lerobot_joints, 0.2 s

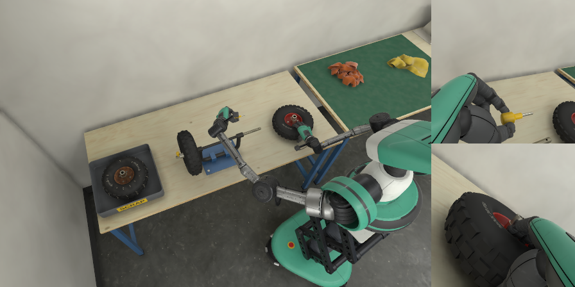R joints 55 34 -100 89 -15 -76 116, 537 -159 41, 47 -17 -87, 82 -29 50, 88, tips 15 -7 124, 21 98 125, 4 95 125, -12 98 122, -28 97 106. L joints 63 32 -22 54 85 -73 -4, 654 236 362, -6 -68 -73, -96 24 -14, 5, tips 15 -32 124, 16 -59 126, 6 -45 63, -10 -43 55, -22 -42 50. Torso joints 348. Base. Camera -38 780 1462, 47 -28 -84, -55 -84 -2
{"right_j1.pos": 54.8, "right_j2.pos": 33.6, "right_j3.pos": -100.0, "right_j4.pos": 88.6, "right_j5.pos": -15.0, "right_j6.pos": -76.0, "right_j7.pos": 115.6, "right_grip.pos": 92, "right_thumb_x.pos": 14.6, "right_thumb_y.pos": -6.7, "right_thumb_z.pos": 124.4, "right_index_x.pos": 20.9, "right_index_y.pos": 98.3, "right_index_z.pos": 124.7, "right_middle_x.pos": 4.0, "right_middle_y.pos": 94.8, "right_middle_z.pos": 125.4, "right_ring_x.pos": -12.3, "right_ring_y.pos": 97.9, "right_ring_z.pos": 121.6, "right_little_x.pos": -28.1, "right_little_y.pos": 96.9, "right_little_z.pos": 106.2, "left_j1.pos": 62.9, "left_j2.pos": 32.0, "left_j3.pos": -21.8, "left_j4.pos": 54.0, "left_j5.pos": 85.3, "left_j6.pos": -73.2, "left_j7.pos": -3.9, "left_grip.pos": 5, "left_thumb_x.pos": 15.3, "left_thumb_y.pos": -32.1, "left_thumb_z.pos": 124.0, "left_index_x.pos": 15.9, "left_index_y.pos": -59.2, "left_index_z.pos": 125.7, "left_middle_x.pos": 6.4, "left_middle_y.pos": -45.0, "left_middle_z.pos": 62.6, "left_ring_x.pos": -9.9, "left_ring_y.pos": -43.3, "left_ring_z.pos": 55.2, "left_little_x.pos": -22.0, "left_little_y.pos": -41.6, "left_little_z.pos": 50.4, "t1.pos": 348.0, "forward.pos": 0.0, "left.pos": 0.0, "turn_left.pos": 0.0}

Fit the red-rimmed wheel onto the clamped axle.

{"right_j1.pos": 54.6, "right_j2.pos": 33.4, "right_j3.pos": -100.2, "right_j4.pos": 88.1, "right_j5.pos": -15.6, "right_j6.pos": -76.1, "right_j7.pos": 116.0, "right_grip.pos": 91, "right_thumb_x.pos": 14.9, "right_thumb_y.pos": -8.7, "right_thumb_z.pos": 124.8, "right_index_x.pos": 21.1, "right_index_y.pos": 97.2, "right_index_z.pos": 125.0, "right_middle_x.pos": 4.0, "right_middle_y.pos": 90.0, "right_middle_z.pos": 125.3, "right_ring_x.pos": -12.3, "right_ring_y.pos": 98.9, "right_ring_z.pos": 121.6, "right_little_x.pos": -28.1, "right_little_y.pos": 93.4, "right_little_z.pos": 107.7, "left_j1.pos": 63.0, "left_j2.pos": 32.0, "left_j3.pos": -21.9, "left_j4.pos": 53.9, "left_j5.pos": 85.3, "left_j6.pos": -73.2, "left_j7.pos": -3.9, "left_grip.pos": 0, "left_thumb_x.pos": 17.2, "left_thumb_y.pos": -44.6, "left_thumb_z.pos": 120.2, "left_index_x.pos": 17.6, "left_index_y.pos": -47.8, "left_index_z.pos": 121.8, "left_middle_x.pos": 6.4, "left_middle_y.pos": -45.1, "left_middle_z.pos": 62.6, "left_ring_x.pos": -10.1, "left_ring_y.pos": -43.1, "left_ring_z.pos": 55.4, "left_little_x.pos": -21.5, "left_little_y.pos": -41.6, "left_little_z.pos": 50.8, "t1.pos": 347.8, "forward.pos": -0.1, "left.pos": -0.2, "turn_left.pos": 0.0}
